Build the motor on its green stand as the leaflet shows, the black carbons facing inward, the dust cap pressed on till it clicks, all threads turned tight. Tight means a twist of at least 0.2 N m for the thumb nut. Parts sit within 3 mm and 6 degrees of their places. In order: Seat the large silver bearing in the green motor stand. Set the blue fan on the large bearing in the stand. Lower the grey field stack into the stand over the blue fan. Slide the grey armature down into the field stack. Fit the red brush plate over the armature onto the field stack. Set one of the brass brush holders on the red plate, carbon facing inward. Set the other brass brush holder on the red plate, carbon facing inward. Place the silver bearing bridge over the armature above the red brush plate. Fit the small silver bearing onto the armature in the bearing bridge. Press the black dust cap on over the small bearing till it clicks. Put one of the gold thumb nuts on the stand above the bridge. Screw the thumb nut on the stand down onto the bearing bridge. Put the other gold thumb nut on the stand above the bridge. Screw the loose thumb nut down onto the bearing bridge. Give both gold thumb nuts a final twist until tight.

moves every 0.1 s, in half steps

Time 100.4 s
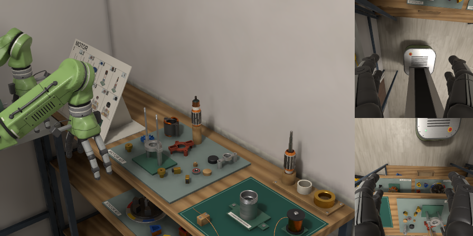C527 R431682549500600500435500576126t518426647i518574647m482574647r482426647e368645515 L375682616500600500565500424126t518574647i518426647m482426647r482574647e305636590

R498498499 L498498499
hold
Re502510501 Le500498500
hold
R498500499
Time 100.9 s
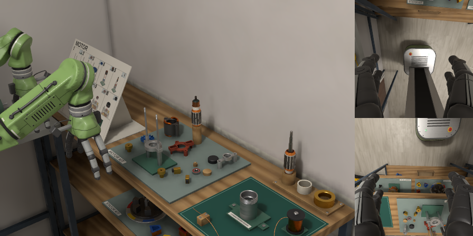C527 R431682549500600500435500576126t518426647i518574647m482574647r482426647e368646515 L375682616500600500565500424126t518574647i518426647m482426647r482574647e305636590

hold
hold
hold
B502499500
B510497499
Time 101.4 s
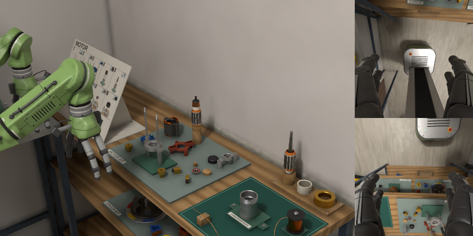C527 R432681549500600500435500576126t518426647i518574647m482574647r482426647e368646515 L375681616500600500565500424126t518574647i518426647m482426647r482574647e305636590

B521494497
B532491495
B541488494
B548486493
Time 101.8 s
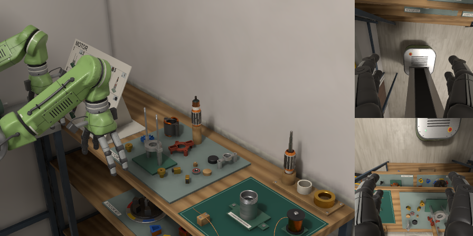C527 R445681553500600500437500577126t518426647i518574647m482574647r482426647e379646519 L389681621500600500564500423126t518574647i518426647m482426647r482574647e317636595

B553484492
B557483492
B558483492
B555483492
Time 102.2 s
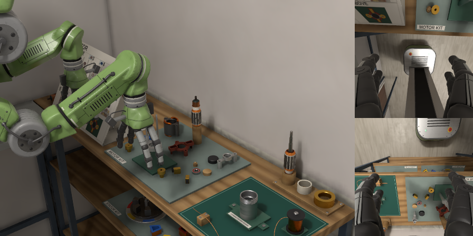C527 R469682560500600500438500579126t518426647i518574647m482574647r482426647e401646528 L415681629500600500562500421126t518574647i518426647m482426647r482574647e340636605

B551484492
B546487493
B538489495
B528492496
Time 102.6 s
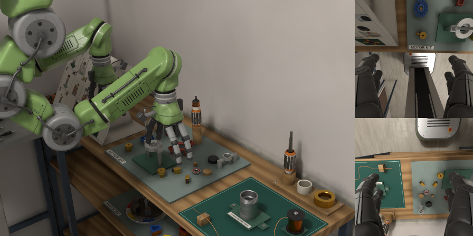C527 R487682565499600500440500580126t518426647i518574647m482574647r482426647e419646534 L434682635499600500560500420126t518574647i518426647m482426647r482574647e360635612

B517495498
B507498499
hold
hold
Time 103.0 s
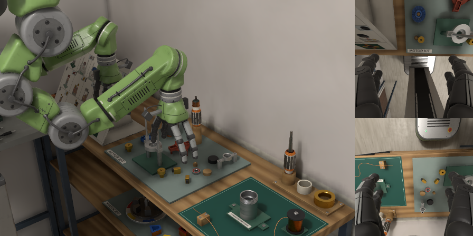C527 R489681565500600500440500580126t518426647i518574647m482574647r482426647e423646535 L437681635500600500560500420126t518574647i518426647m482426647r482574647e364635614

L497500501
hold
hold
hold
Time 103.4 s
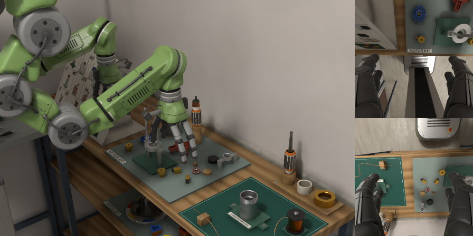C527 R489682565500600500440500580126t518426647i518574647m482574647r482426647e424646535 L437682636500600500560500420126t518574647i518426647m482426647r482574647e365636614

hold
hold
R498496496 L497494498t500499500i500501500m500501500r500499500
R513492489t500506500i500494500m500494500r500506500 L502478497501500498500t500494500i500506500m500506500r500494500
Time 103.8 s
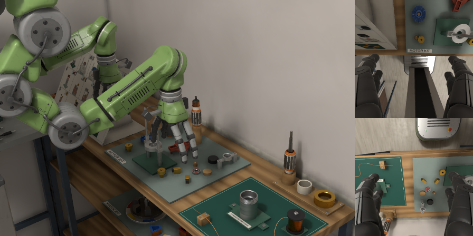C527 R489681565500600500440500580126t518426647i518574647m482574647r482426647e424646535 L437681635500600500560500420126t518573647i518427647m482427647r482573647e365635614

R532486482t500512500i500489500m500489500r500511500e519482507 L511462493503500495500t500488500i500512500m500512500r500488500e509500501
R546482474t500511500i500489500m500489500r500511500e528472507 L527460481506502490500t500489500i500512500m500512500r500488500e513514501
R552480471t500509499i500489499m500489499r500511499 L545468471511504486500t500491500i500511500m500511500r500489500e516516500
R552480471t500506500i500489500m500489500r500511500 L555476465514504480500t500494500i500511500m500511500r500489500
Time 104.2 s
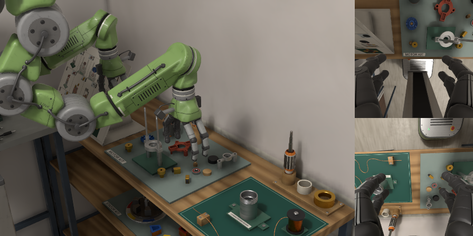C527 R499678560499600500440500580103t518440647i518559647m482559647r482441647e430641537 L444673632508599506559500419103t518560647i518441647m482441647r482559647e367637614

R551478470t500505500i500489500m500489500r500511500 L559480463515504479500t500495500i500511500m500511500r500489500
R549478469t500505500i500488500m500488500r500512500 L557480462515504479500t500495500i500511500m500511500r500489500
R549478469t500507500i500489500m500489500r500511500 L556482464515504479500t500493500i500511500m500511500r500489500
R550480471t500508500i500489500m500489500r500511500 L556486464513504478500t500492500i500511500m500511500r500489500
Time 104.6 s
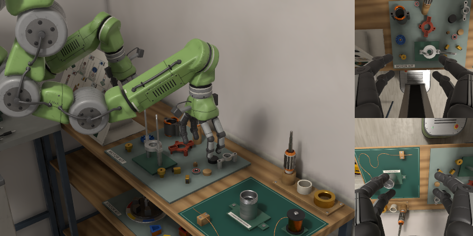C527 R510674553499600500440499580082t518447647i518546647m482546647r482454647e438637538 L457670624523596517556501417082t518553647i518454647m482454647r482546647e372640613

R550478471499500497500t500509500i500495500m500495500r500505500 L559490463513504478500t500492500i500512500m500512500r500488500
R550478471t500509500i500495500m500495500r500505500 L559494463513504478500t500491500i500512500m500512500r500488500
R551478470t500509500i500496500m500496500r500504500 L559498463514506476500t500491500i500512500m500512500r500488500
R551478470t500498500i500498500m500498500r500502500 L559502463514506476500t500491500i500512500m500512500r500488500
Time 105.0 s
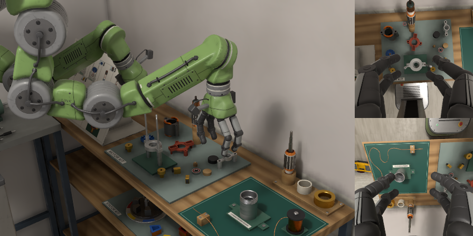C527 R521670547500600500440500580065t518458647i518540647m482540647r482460647e448634538 L471669617538589525554500416058t518542647i518468647m482468647r482532647e376644611

R548478470t500512499i500477496m500477496r500523496 L559506463514504476500t500490500i500506500m500506500r500494500
R544480473t500502500i500499500m500499500r500501500 L558510465512504477500t500488500i500505500m500505500r500495500
R538482476t500505500i500502500m500502500r500498500 L557516466512504477500t500488500
R522488487t500499500 L554520467512504477500t500488497i500520494m500520494r500480494
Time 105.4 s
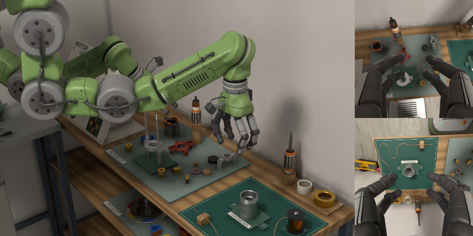C527 R531666542500600500440500580057t518462647i518535646m482535646r482465646e457629537 L484671609552579532552500414037t518528647i518474647m482474647r482526647e380647608

R505494496 L554522467514506476500t500498500i500501500m500501500r500499500
L554524467513506478500t500499500
L554528467512504477500
L559548468514504473500
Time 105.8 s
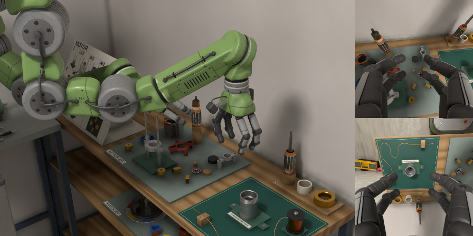C527 R531666542500600500440500580059t518462647i518538646m482538646r482462646e458629536 L497676602565566537549500413033t518525646i518476647m482476647r482524647e384650605

L559570468515504471500i500498500m500498500r500502500
L539596477512504477500
L516614489508504482500
L501622498506502485500
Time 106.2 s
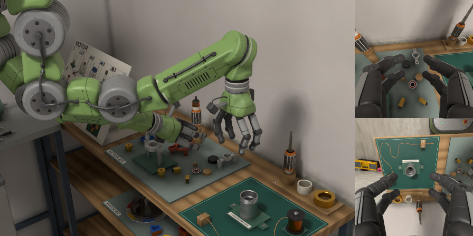C527 R531666542500600500440500580059t518462647i518538646m482538646r482462646e458629536 L505696598575552540548500412034t518525646i518475647m482475647r482525647e387655602

Re494476499 L495614501504502489500e501514498
L493592503505502491500e510514494
L493566503
L495538501502500497500
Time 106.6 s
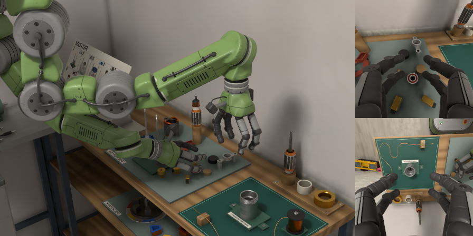C527 R531666542500600500440500580059t518462647i518538646m482538646r482462646e457627536 L505713598578547541547500412034t518525646i518474647m482474647r482526647e389658601

hold
hold
hold
hold
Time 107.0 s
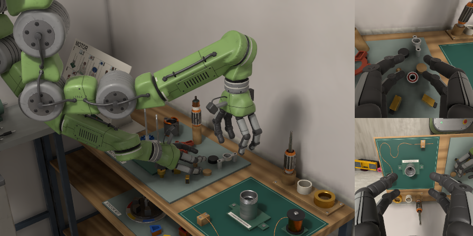C527 R531666542500600500440500580059t518462647i518538646m482538646r482462646e457626536 L505714598578547542547500412034t518525646i518474647m482474647r482526647e389658600

hold
R497496501 L498498503
R495496501 L496498502
L496498502
hold
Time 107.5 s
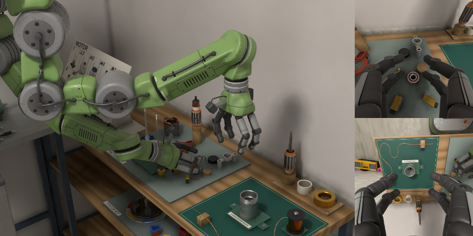C527 R531666542500600500440500580059t518462647i518538646m482538646r482462646e457626536 L505714598578547542547500412034t518525646i518474647m482474647r482526647e389658601

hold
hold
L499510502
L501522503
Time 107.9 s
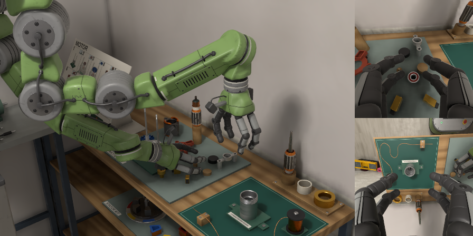C527 R531666542500600500440500580059t518462647i518538646m482538646r482462646e457626536 L505715598578547542547500412034t518525646i518474647m482474647r482526647e389658601

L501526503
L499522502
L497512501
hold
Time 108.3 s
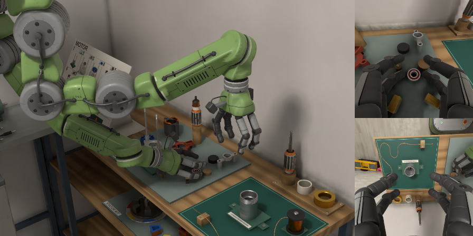C527 R531666542500600500440500580059t518462647i518538646m482538646r482462646e457626536 L505719599578547542547500412034t518525646i518474647m482474647r482525647e391658600

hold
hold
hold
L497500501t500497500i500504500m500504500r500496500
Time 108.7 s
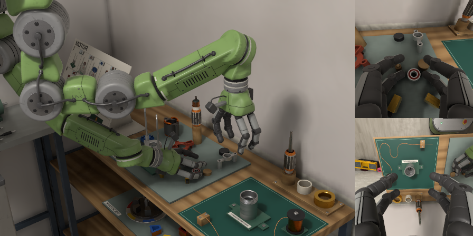C527 R531666542500600500440500580059t518462647i518538646m482538646r482462646e457626536 L505719599578547542547500412034t518525646i518474647m482474647r482525647e391658600

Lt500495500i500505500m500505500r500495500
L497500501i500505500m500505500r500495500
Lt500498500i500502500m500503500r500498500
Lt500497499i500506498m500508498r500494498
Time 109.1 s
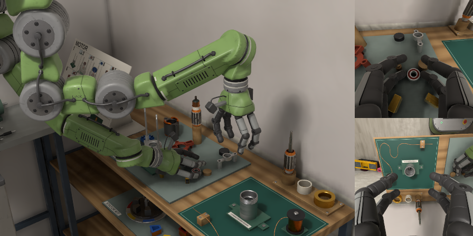C527 R530666542500600500440500580059t518462647i518538646m482538646r482462646e457626536 L505719599578546542547500412025t518520646i518479647m482477647r482521647e391658600

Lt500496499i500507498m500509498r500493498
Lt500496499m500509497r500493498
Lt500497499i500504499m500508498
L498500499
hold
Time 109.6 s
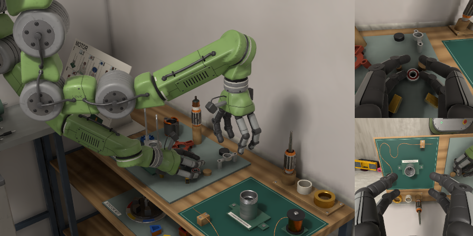C527 R531666542500600500440500580059t518462647i518538646m482538646r482462646e457626536 L505719599578547542547500412013t518516645i518486645m482479647r482518646e391658600

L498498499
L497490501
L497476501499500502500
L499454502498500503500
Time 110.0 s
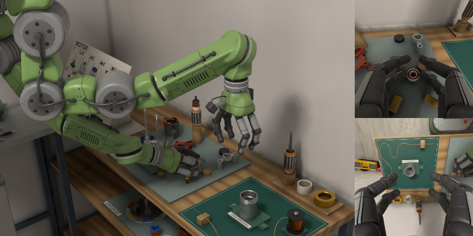C527 R531666542500600500440500580059t518462647i518538646m482538646r482462646e457626536 L505717599578548541547500412013t518516645i518486645m482480647r482519646e390658600

L499444502498500503500t500503502i500495502m500502500r500500501
L497460501
Lm500503500
Lr500498500
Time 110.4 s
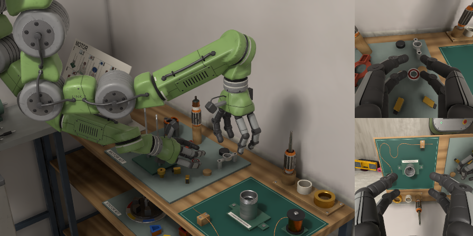C527 R530666542500600500440500580059t518462647i518538646m482538646r482462646e457626536 L505710599577549541547500412021t518519647i518482646m482480647r482521647e388657601

Lm500503500
L498498499m500503499r500497499
Lr500496499
Lm500504499
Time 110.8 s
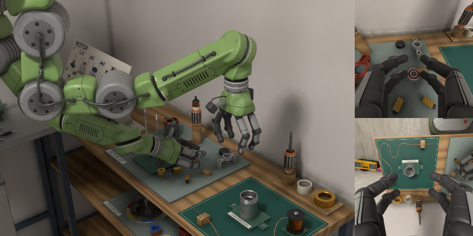C527 R531666542500600500440500580059t518462647i518538646m482538646r482462646e457626536 L505710599577549541547500412021t518519647i518482646m482480647r482521647e388657601

L498496499
Lr500495498
Lm500504499
hold
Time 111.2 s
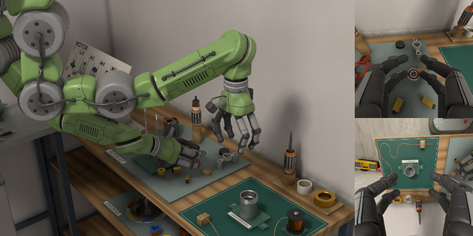C527 R531666542500600500440500580059t518462647i518538646m482538646r482462646e457626536 L505710598577549541547500412021t518519647i518482646m482480647r482520647e388657601

Lr500495498
L497478501499500502500m500505498
L496440502497500505500
L498408503495500509500r500495499
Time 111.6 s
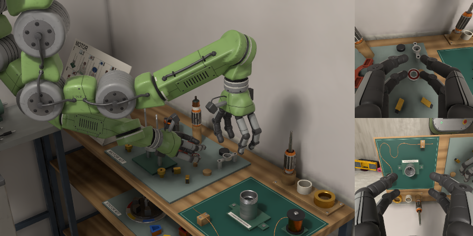C527 R531666542500600500440500580059t518462647i518538646m482538646r482462646e457626536 L505702599576551540547500412021t518519647i518482646m482480647r482520647e387657602

L496398502495498509500
L491398504496492507500r500494498
L482402508496480507500m500505498
L469408514497464505500r500493498
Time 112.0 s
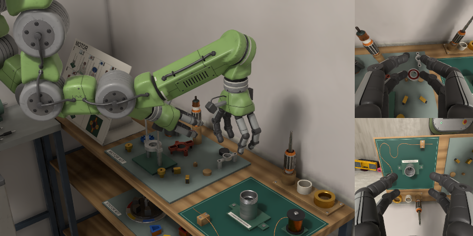C527 R531666542500600500440500580059t518462647i518538646m482538646r482462646e457626536 L503682600569557545555500416021t518519647i518482646m482480647r482519646e387653602

L453418521498448503500m500506498
L441430528499436502500
L435440531502428501500
L431454534502424501500m500503500r500497500
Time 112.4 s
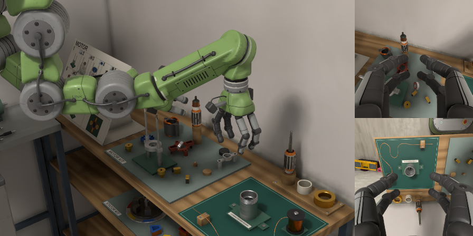C527 R531666542500600500440500580059t518462647i518538646m482538646r482462646e457626536 L490668606542558570586500448021t518519647i518482646m482485645r482514645e394646597

L431474534500422500500m500498501r500503501
L433492535500420500500m500496501r500504501
L433506535502422501500m500497501r500504501
L439514531502432501500m500498501
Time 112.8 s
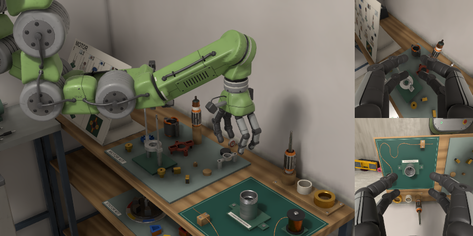C527 R531666542500600500440500580059t518462647i518538646m482538646r482462646e457626536 L475668614501558581600500499021t518519647i518482646m482482646r482518646e403637593

L452516525502446501500
L468512518502464501500
L482506510500482500500
hold
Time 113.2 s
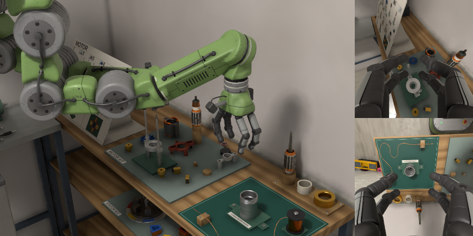C527 R531666542500600500440500580059t518462647i518538646m482538646r482462646e457626536 L470670617483558580598500521021t518519647i518482646m482482647r482518647e408629594

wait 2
Rr500499500 L497498501
Rt500494502i500506502m500506502r500494502
Rt500483503i500517503m500517503r500483503
Rt500472501i500529501m500529501r500472501
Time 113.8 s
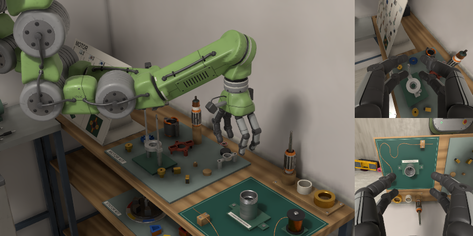C527 R531666542500600500440500580072t518456648i518544648m482544648r482456648e457626536 L470670617483558580598500521021t518519647i518482646m482482647r482518647e408628594

Rt500474499i500530498m500530498r500470498
Rt500480497i500521497m500521497
hold
hold
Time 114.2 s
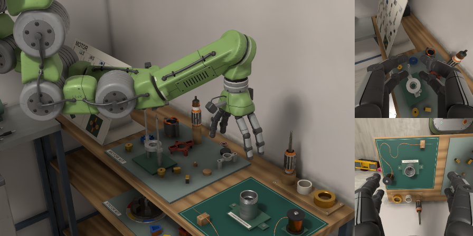C527 R531666542500600500440500580126t518427647i518573647m482573647r482427647e457626536 L470670617483558580598500521021t518519647i518482646m482482647r482518647e408628594

hold
hold
R497504517501500498500t500506500i500497500m500497500r500503500 L485496514488500497500e481500517
R497512533t500512500i500492500m500492500r500509500 L469494533475500495500
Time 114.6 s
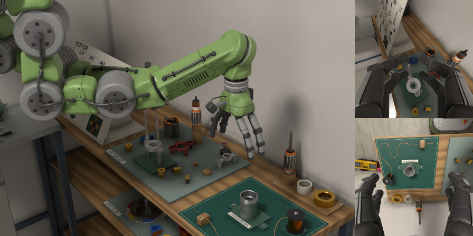C527 R531666543500600500440500580126t518427647i518573647m482573647r482427647e457627537 L469670617483560578598500521021t518519647i518482646m482482647r482518647e407628595

R497516545502500497500t500512500i500488500m500488500r500512500e497506512 L451492555457500491500e430508556
R496516546t500510500i500489500m500489500r500511500 L438492573444500488500e415514568
R496516546502500497500t500506500i500489500m500489500r500511500 L429490584434498486500
R496518546503500495500t500505500i500489500m500489500r500511500 L423492587431498487500
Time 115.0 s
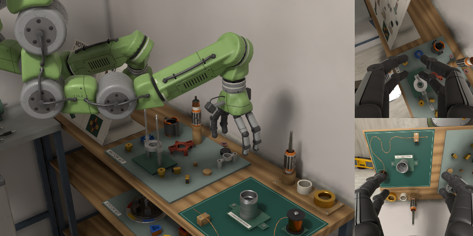C527 R531670552502600501440500580102t518441647i518559647m482559647r482441647e456629540 L458669630489586550598500521021t518519647i518482646m482482647r482518647e389632609

R499516544t500504500i500489500m500489500r500511500 L427488584434500486500
R499518544504500498500t500505500i500489500m500489500r500511500 L433492577438500487500
R501518542504500498500t500507500i500489496m500489496r500511495 L448494560450500491500
R499520544502500497500t500508500i500489492m500489492r500512491 L464496541465500493500
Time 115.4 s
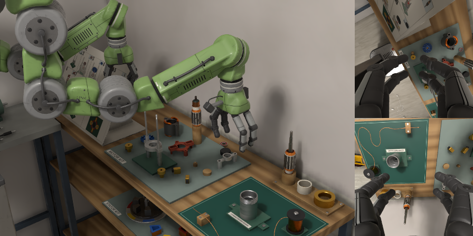C527 R531674562504600503440500580082t518448647i518546646m482546646r482455646e456633542 L445668645499600508598499520021t518519647i518482646m482482647r482518647e377633618

R500518544503500495500t500509499i500488486m500488486r500512485 L480498523483500497500
R498518543t500509496i500488487m500488487r500512488
R498516543502500497500t500509492i500489491m500489491r500510492
R498518546502498497500t500509489i500496496m500496496r500504497
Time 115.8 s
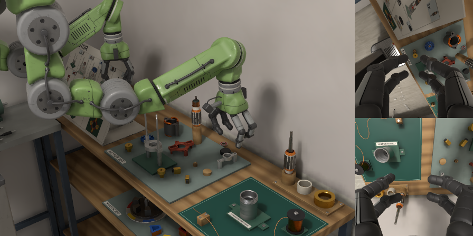C527 R531678571506600504440500580055t518459643i518530632m482530632r482470631e456636545 L443667648500600500598500520021t518519647i518482646m482482647r482518647e376632619

R498518546504500498500t500512488i500497499m500497499r500504499
R498518546504500498500t500510491i500498500m500498500
R498516543503500495500t500507497i500499500m500499500r500501500
R498518543t500503502i500487495m500487495r500513495
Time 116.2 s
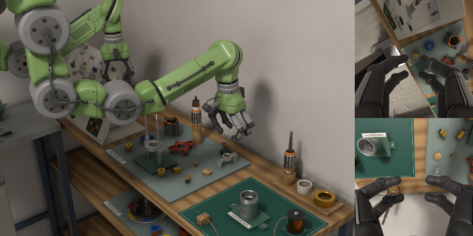C527 R531682581508599506440500580039t518472631i518527631m482527631r482474630e457638549 L443668648500600500598500520021t518519647i518482646m482482647r482518647e376632619

R498518543502500497500t500494503i500499500m500499500r500501500
R498518546504500498500t500500498r500499501
R498516546505500496500t500503497
R499518544t500505497
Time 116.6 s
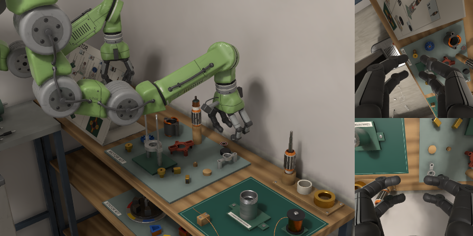C527 R532687590510599508440500580037t518472631i518525630m482525630r482475630e457640552 L443668648500600500598500520021t518519647i518482646m482482647r482518647e376632619

R498518543502500497500
R498518543502500497500r500499500
R497516545503500495500
R498516546
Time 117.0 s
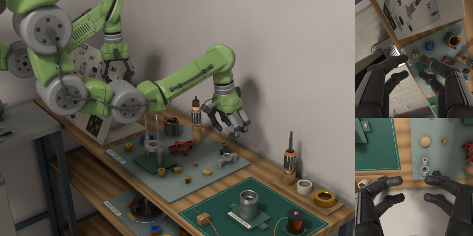C527 R532691600512599509440500580036t518474630i518526630m482526630r482474631e458641556 L443668648500600500598500520021t518519647i518482646m482482647r482518647e376632619

R499518544502500497500
R499518544504500498500
R498518543505500496500
R498516543
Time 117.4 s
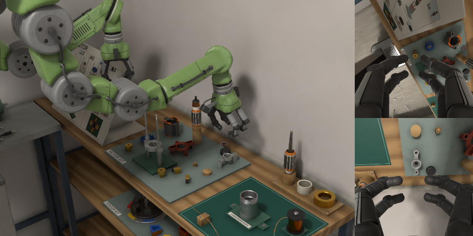C527 R532695609514598511440500580036t518474630i518526630m482526630r482474631e459641560 L443668648500600500598500520021t518519647i518482646m482482647r482518647e376632619

R498518543502500497500
R498518546502500497500
R499518544503500495500
R499516544
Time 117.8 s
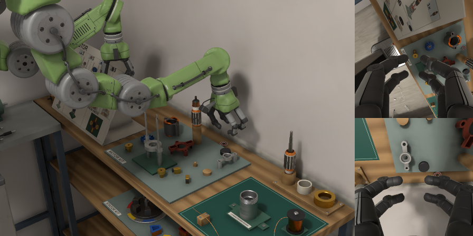C527 R532699619517598512440501580036t518474630i518526630m482526630r482474631e460640564 L443668648500600500598500520021t518519647i518482646m482482647r482518647e376632619

R498516543504500498500
R498516543504500498500
R498518543503498495500
R499518544
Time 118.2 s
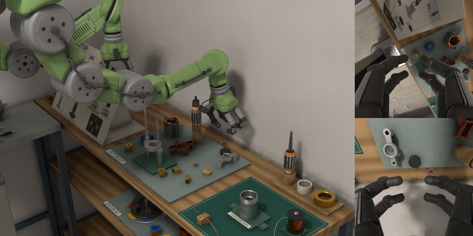C527 R533703628519597513440501580036t518474630i518526630m482526630r482474631e462639569 L443668648500600500598500520021t518519647i518482646m482482647r482518647e376632619

R498518543504500498500
R499516544504500498500
R498518543502500497500
R499516544503500495500
